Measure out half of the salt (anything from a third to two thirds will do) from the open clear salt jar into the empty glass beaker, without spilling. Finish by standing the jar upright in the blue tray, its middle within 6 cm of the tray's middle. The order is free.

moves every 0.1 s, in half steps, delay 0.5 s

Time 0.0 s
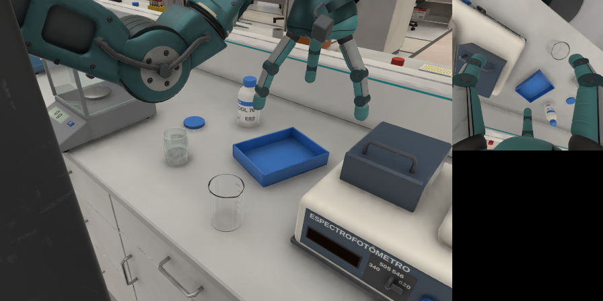C534 R529551371500600500427500569148t500416653i573542653m427542653e472531352

hold
R499502506502502500500
R499506515505504497500
R497514533513508493500t500502501i497498501m503498501
R495522554520512490500t500506502i492496503m508496503
R495526573530516486500t500503500i498499500m502499500
R492528588539522484500t500506501i492495502m508495502
R488526597546528484500t500499499i502501498m498501498
R486522597548532486500t500500499i501500500m499500500
R484516591549534490500t500507501i492495502m508495502
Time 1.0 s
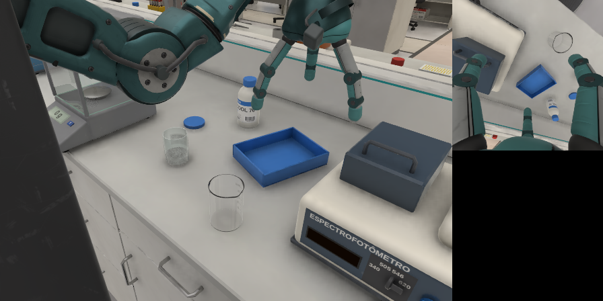C534 R529554379505599509431497573145t500418654i570540654m430540654e469533353

R483512583548534494500t500501499i500500499m500500499
R483506575548536496500t500503499i500500498m500500498
R483500567549536498500t500502499i502501498m498501498
R484498559547536502500i499499499m501499499
R484496550546538507500t500504500i497498500m503498500
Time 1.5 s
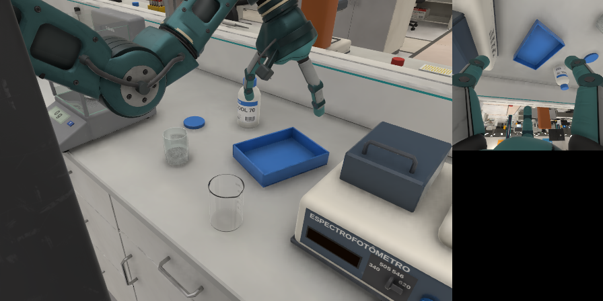C534 R526561405525586544451472582136t500423653i566538654m434538654e461539355

R484496542545540509500t500504500
R483496536545540511500i497498500m503498500
R485496528544538513500
R486496521542540516500t500502500i497498500m503498500
R487498515541540518500i497498500m503498500
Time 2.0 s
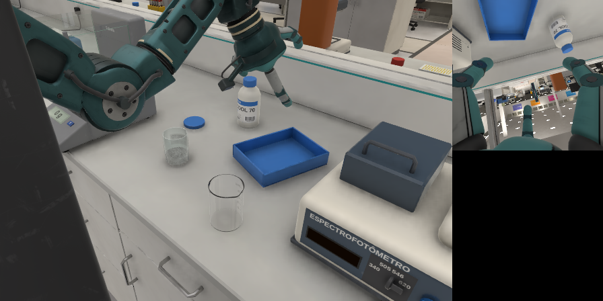C534 R522560424545561565479436574129t500428653i563537653m437537653e453544356

R486500509539540520500t500502500i497498500m503498500
R485502505537540523500t500502500i497498500m503498500
R484506501536540525500t500503500i497498500m503498500
R483508497536540527500t500503500i497498500m503498500
R483512495534540528500t500503500i497498500m503498500
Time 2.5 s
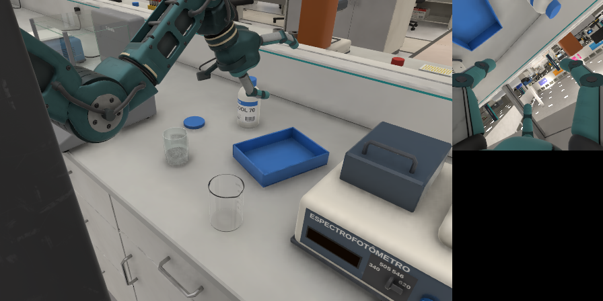C534 R518559431563542565513411544120t500432653i559534653m441534653e447549355

R482512494533540530500t500503500i497498500m503498500
R480514492531540532500t500503500i496498500m504498500
R478518490529538533500t500503500
R473520489528538535500t500503500i496498500m504498500
R471518490528538537500t500503500i496498500m504498500
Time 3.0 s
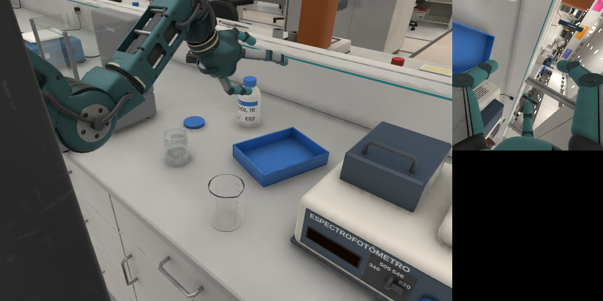C534 R514561431577538551544410501110t500436653i555532653m445532653e443552353

R469520490526538537500t500503500
R467522491525538540500t500503500
R464520493525536540500t500501500
R460520494523536542500t500504500i493496500m507496500
R456518497523536542500t500501500i499500500m501500500
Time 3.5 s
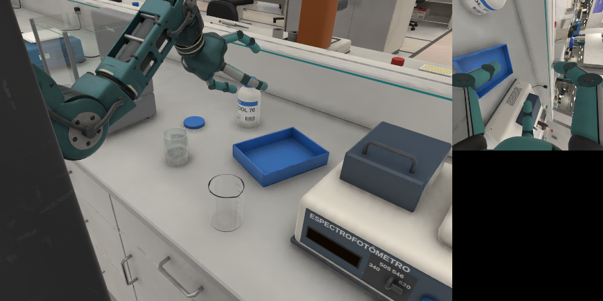C534 R507566428578552534562434458099t500441653i550529653m450529653e440553352

R454516497522534544500t500503500i497498500m503498500
R453514500520532545500t500500499i503502500m497502500
R451510502520532545500t500500499
R447506503518532547500t500499500
R446502505517530550500
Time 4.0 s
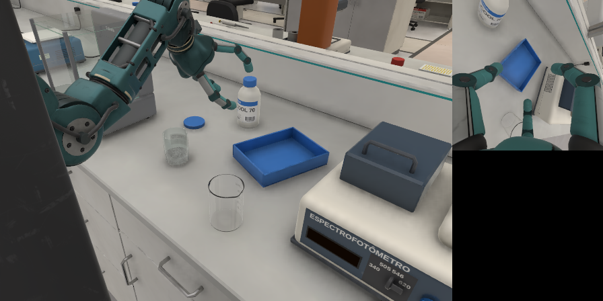C534 R496572426563574523560472425089t500445653i545526653m455526653e439555350

R446496507517530550500
R446490507516528548500
R447488509514526548500
R455486509513520542500
R463486508509516535500
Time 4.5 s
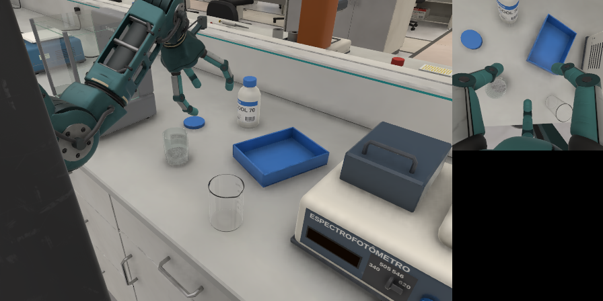C534 R481575427533592523538510408093t500445652i548527653m452527653e438556349

R475488505507512525500
R484492503503508516500
R490496502502504510500
hold
hold
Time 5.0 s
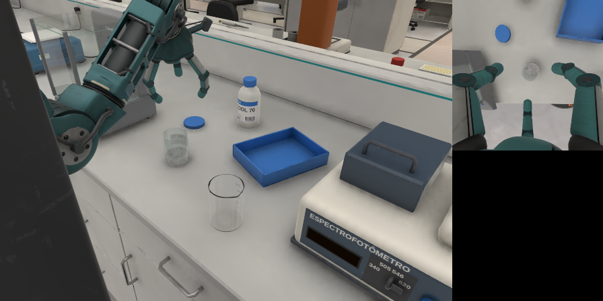C534 R467571429500595531508531405094t500445652i548528653m452528653e438557348

hold
R500504500
R500516500e500518500
R500532500e500536502
R500546500e500546500
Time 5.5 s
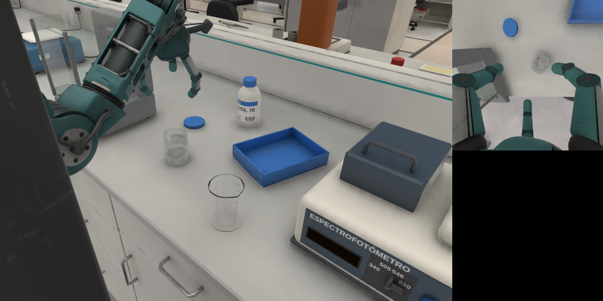C534 R465570430493594534502534406094t500445652i548528653m452528653e438557347

R500552500e497546496
R500550500e497544496
R500542500e500542500
R500542500e500542500
R500542500e500542500
R500536500e502540502
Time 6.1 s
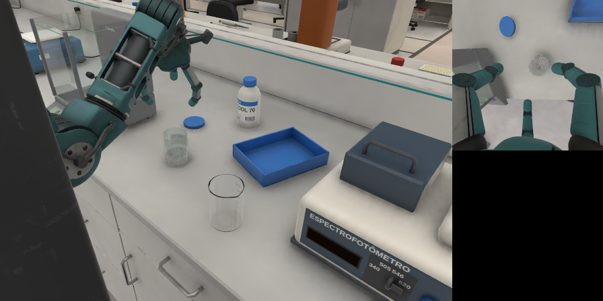C534 R465579430493594533502534406094t500445652i548528653m452528653e438566347

R500522500e503532505
hold
hold
hold
R500502498
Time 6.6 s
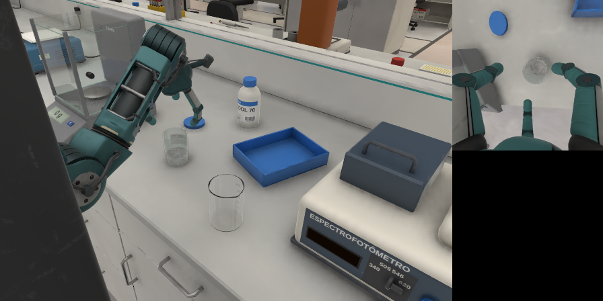C534 R465591430493594534502534406094t500445652i548528653m452528653e438577347

hold
R500504500
R498512500
R498524500t500502500i499499500m502499500
R498542502t500506500i494496500m506496500
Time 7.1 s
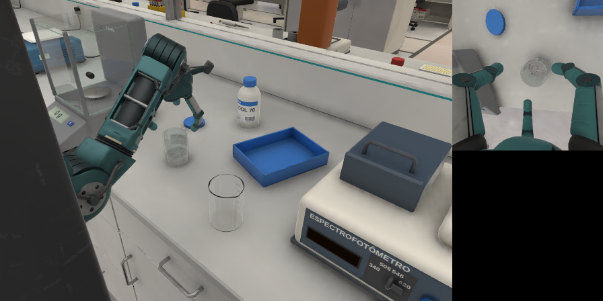C534 R465593430493594534502534406094t500445652i548528653m452528653e438579348

R498554502t500504500i497498500m503498500
R498558500t500501500i499500500
R500552500t500505500i494497499m506497499
R500538498t500501500i499500500m501500500
R500522498t500506499i493496499m507496499
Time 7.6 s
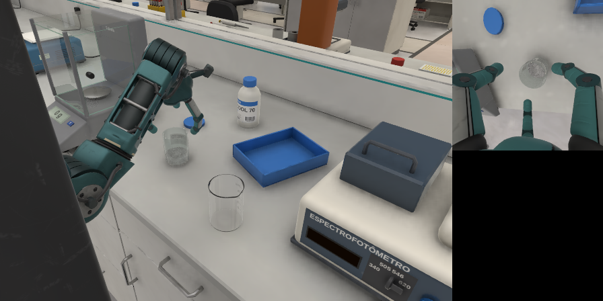C534 R465597430493594533502534406092t500446652i547527653m453527653e437580346

Rt500501500i501500500m499500500
R500502500
Rt500501500i499499500m501499500
Rt500505500i496498500m504498500
hold
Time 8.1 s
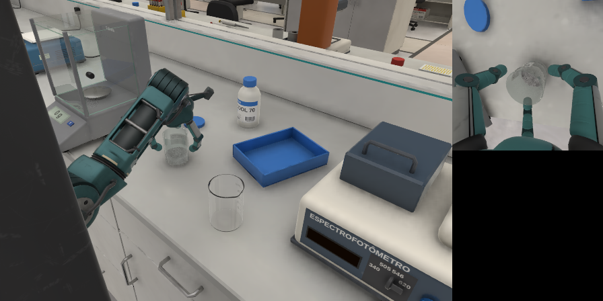C534 R464610430493594533502534406080t500451652i542524652m459524652e434583342

Rt500505500i496498500m504498500
Rt500505500i496498500m504498500
Rt500505500i496498500m504498500
Rt500499500i496498500m501500500
Rt500498500i496498500m499500500
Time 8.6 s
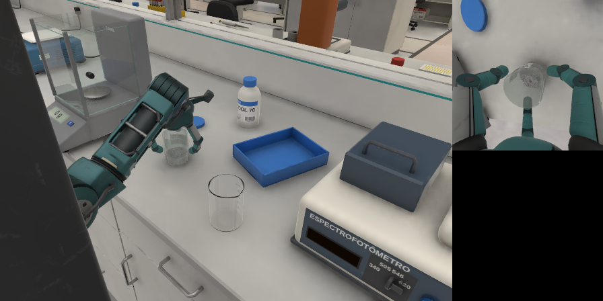C534 R465610430493594534502534406072t500456652i539522652m462522652e434583342

Rt500505499i496497499m505497499
Rt500511498i489494497m512493497
Rt500515496i483490494m519489494
R500494500
R500484500
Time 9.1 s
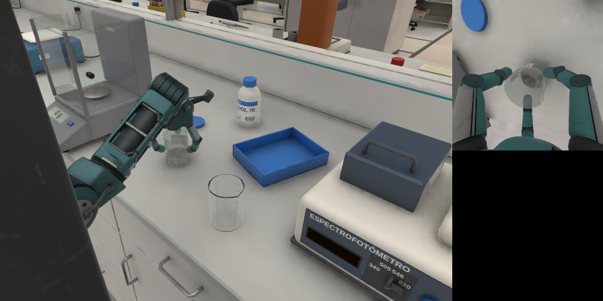C534 R465610430493594533502534406064t500459652i534520652m465520652e434583342

R500468500t500512497
R500456500
R500458500
R500472500
R500486500
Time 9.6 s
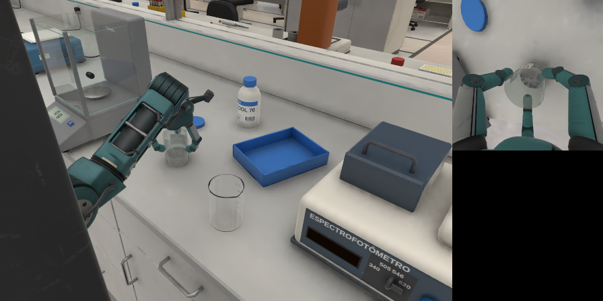C534 R464609430493594533502534406060t500463652i533519652m466520652e434582343

R500494500
hold
Rm518491494
Ri483491494m518491494
R502492498i483491494m518491494
